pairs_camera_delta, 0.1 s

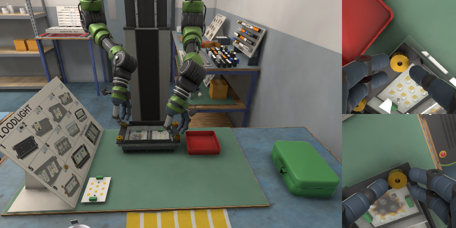R -205 22 933, -1 86 51, 29 -48 83, 24, tips 0 -21 145, 12 20 146, -12 20 147. L 23 67 856, 0 86 51, -77 32 -55, 23, tips 0 21 145, 12 -20 147, -12 -20 146. Base. Camera 1347, 1 -87 -50

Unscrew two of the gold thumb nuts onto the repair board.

R: position x=+0 y=+0 z=-3 rotation rx=-0.9 ry=+28.4 rz=+16.8 grip=+2 thumb thumb_x=+0 thumb_y=+0 thumb_z=+0 index index_x=+0 index_y=+1 index_z=+0 middle middle_x=+0 middle_y=+1 middle_z=+0 | L: position x=-1 y=+1 z=-2 rotation rx=-0.3 ry=+28.2 rz=+16.9 grip=+3 thumb thumb_x=+0 thumb_y=+1 thumb_z=+0 index index_x=+0 index_y=-2 index_z=+0 middle middle_x=+0 middle_y=-1 middle_z=+0 | base forward=+0 left=+0 turn_left=+0.0
